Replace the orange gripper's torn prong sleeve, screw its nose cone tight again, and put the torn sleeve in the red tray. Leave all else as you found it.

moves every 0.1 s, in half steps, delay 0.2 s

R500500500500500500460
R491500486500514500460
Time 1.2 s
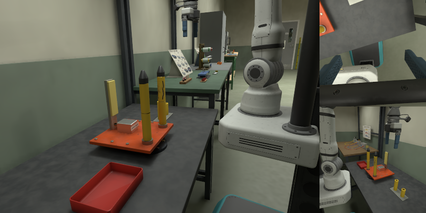C517 R543489523500600500558499581110e597427447

R478502468499536501460
R461504445499562501460
R449508428500582500465
R442510416499594499500
R439512413499598501500
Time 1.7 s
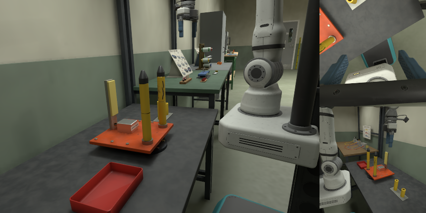C517 R534490510501600501590499544074e599427444

R440514414499598501500
R440516414499598501500
R440520414497600500500
R440522417497600500500
R440526417499598501500
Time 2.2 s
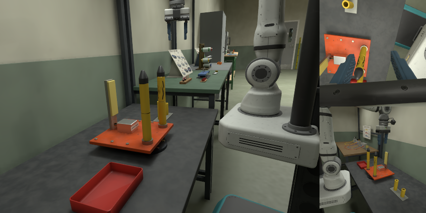C517 R520494490500600500594500465062e599427443

R440530417500598500500
R443536420500598500500
R446546426499596501500
R458550442499584501500
R473548461499566501500
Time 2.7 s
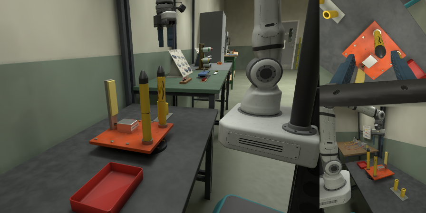C517 R505503469500600501532501405062e593427444

R487534482499542501500
hold
R499502499
hold
hold
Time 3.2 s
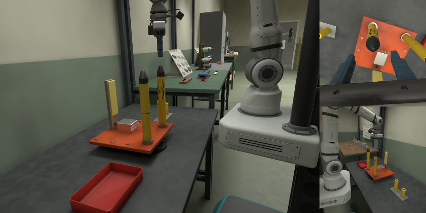C517 R501510464500600500499500400062e589428445

R500512500
R500530500
R500548500
R500556500
R500558500
R500558500
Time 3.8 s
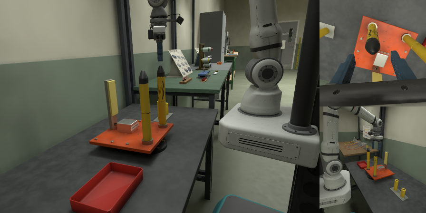C517 R501517464500600500500500400062e586428445

R501550501
R501536501
R500520500
R500508500
hold
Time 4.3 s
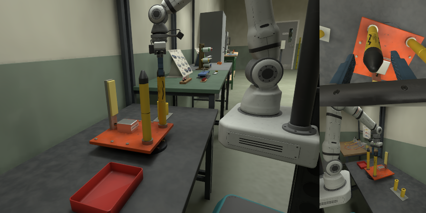C517 R501530464500600500500500400062e582429446

hold
R500498500500500500460
R500500500500500500460
R500500500500500500460
hold
R500498500500500500460
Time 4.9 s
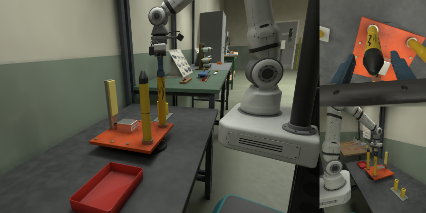C517 R501530464500600500500500400052e582429446

R500500500500500500460
R500500500500500500465
hold
hold
R499500501500472500500
R499500501500426500500
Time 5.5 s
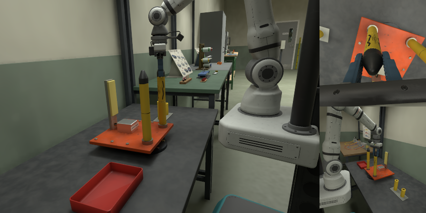C517 R501530464500600500500500400033e582429446

R499500501500396500500
R499500501500386500500
R499500501500384500500
R499500501500384503500
R499500501500384503500
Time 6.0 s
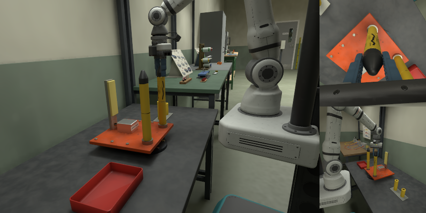C517 R501530464500600500568500427033e581429446

R499500501499384501500
R499500501501384501500
R499500501501384501500
R499500501500384503500
R499500501500384503500
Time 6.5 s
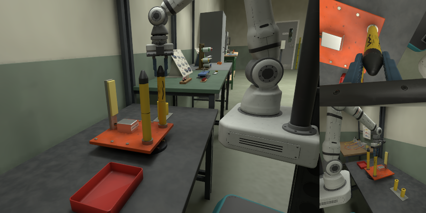C517 R501530464500600500597500523033e581429446

R499500501499384501500
R499500501499384501500
R499500501499386501500
R499500501499386501500
R499500501499384501500
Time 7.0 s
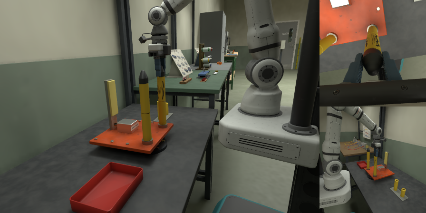C517 R501530464501600500529499596033e581429446

R499500501499384501500
R499500501499384501500
R499500501499384501500
R499500501499386501500
R499500501499386501500
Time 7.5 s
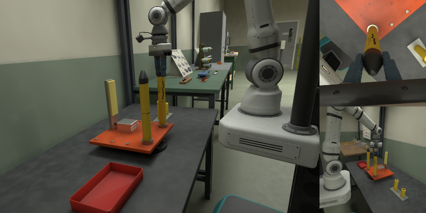C517 R501530464500600501431500573033e582429446

R499500501499384501500
R499500501499384501500
R499500501500386500500
R499500501500386500500
R499500501500384500500
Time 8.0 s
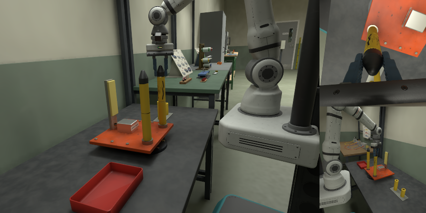C517 R501530464500600500403500477033e582429446

R499500501500384500500
R499500501500414500500
R499500501500460500500
R499500501500490500500
hold
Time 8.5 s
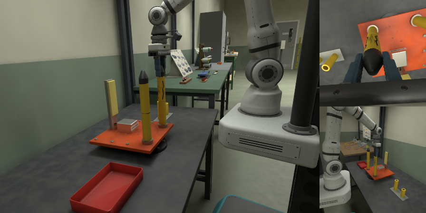C517 R501530464500600500457500410033e582429446

R499500501500500500511
hold
hold
hold
hold
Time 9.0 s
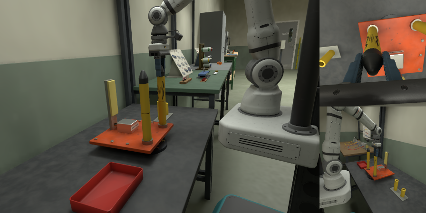C517 R501530464500600500459500409042e581429446

R501498499500530500500
R501498499500574500500
R500500500500604500500
R500500500500614500500
R500500500500616500500
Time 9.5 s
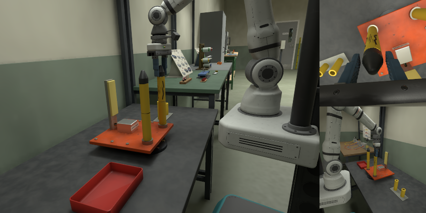C517 R501530464500600500417500444044e582429446

R500500500500614500500
R500500500500614500500
R500500500499614499500
R500498500499614499500
R500498500500616500500
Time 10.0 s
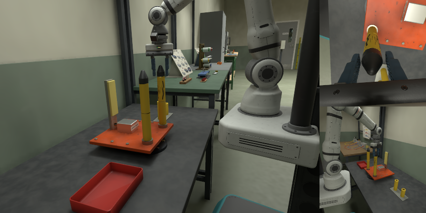C517 R501530464500600500406500534044e582429446

R500500500500616500500
R501500499500614500500
R500500500499614499500
R500498500499614499500
R500500500500614500500
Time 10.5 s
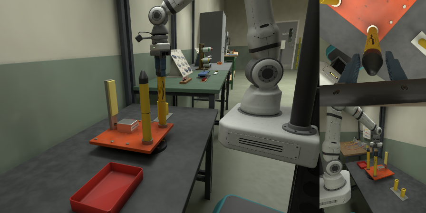C517 R501530464500600500483500599044e582429446

R500500500500614500500
R500500500499616499500
R500498500499616499500
R500500500500614500500
R501500499500614500500
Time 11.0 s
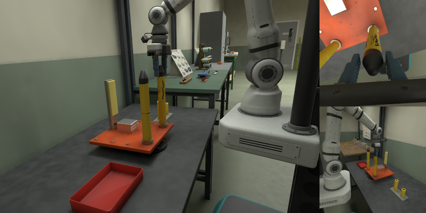C517 R501530464500600500577500564044e582429446

R500500500499614499500
R500498500499616499500
R500498500500616500500
R501498501501614499500
R500500500500614500500
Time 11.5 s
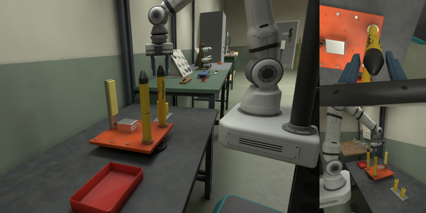C517 R501530464500600500594500465044e582429446

R500500500500614500500
R501500499500614500500
R500500500500614500500
R500500500500586500500
R500500500500542500500
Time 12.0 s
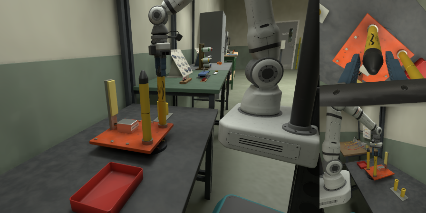C517 R501530464500600500518500402044e582429446

hold
hold
R500500500500498500460
R500498500500500500460
R500498500500500500460
R500500500500500500460
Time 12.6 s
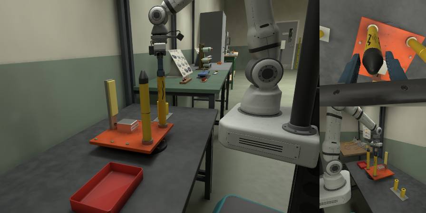C517 R501530464500600500499500400041e582429446

hold
hold
hold
R501500501500470500500
R501500501500426500500
R501500501500396500500
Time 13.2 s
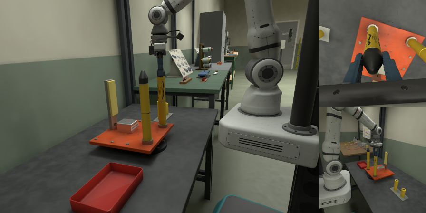C517 R501529464500600500507500400033e582429446

R501500501500386500500
R501500501500384500500
R500500503500384500500
R500500503500384500500
R500500503500384500500
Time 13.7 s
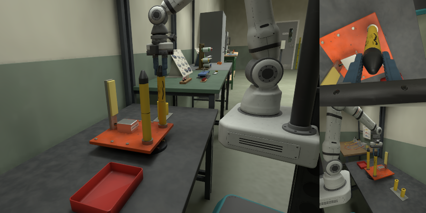C517 R501529464500600500587500452033e582429446

R500500503501384501500
R499500501500384503500
R499500501499384501500
R499500501499384501500
R499500501500384503500
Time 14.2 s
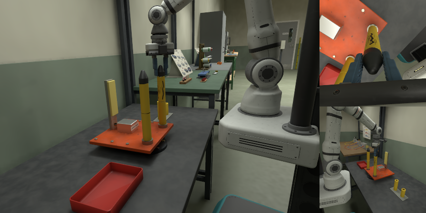C517 R501529464501600500586499552033e582429446

R497500503500384503500
R499500501499384501500
R499500501499386501500
R497500500499386501500
R497500500499384501500
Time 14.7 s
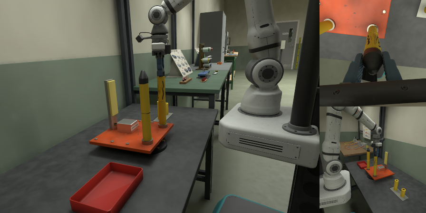C517 R501529464501600501498499600033e582429446

R497500500499384501500
R497500500499386501500
R497500500499386501500
R497500500499386501500
R499500499499384501500
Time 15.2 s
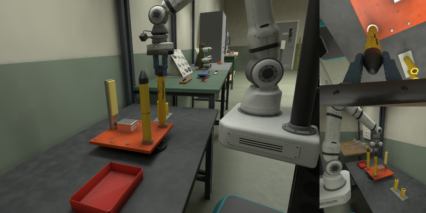C517 R501529464500600501413500548033e582429446

R499500499499384501500
R499500499499386501500
R499500499500386500500
R500500500500384500500
R500500500499386501500
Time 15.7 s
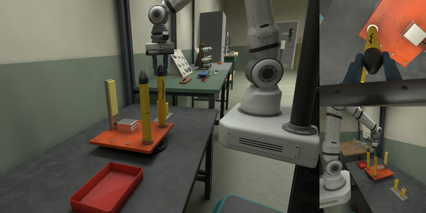C517 R501529464500600501414500449033e582429446

R500500500500414500500
R500500500500458500500
hold
hold
R500500500500500500511
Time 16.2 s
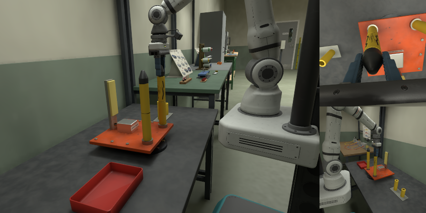C517 R501529464500600500459500409033e582429446

hold
hold
hold
hold
R500500500500530500500
R500500500499574499500
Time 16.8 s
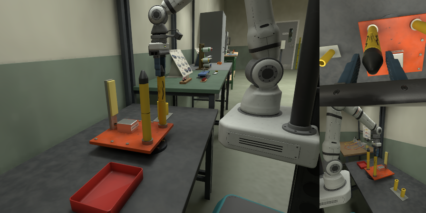C517 R501529464500600500459500409044e582429446

R500500500499604499500
R500500500500614500500
R500500500500616500500
R500498500500614500500
R500498500500614500500
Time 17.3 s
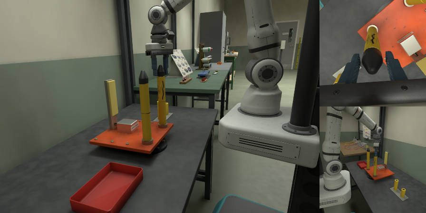C517 R501529464500600500407500463044e582429446

R500500500500614500500
R501500499499616499500
R500500500499616499500
R500500500500614497500
R501500501501614499500
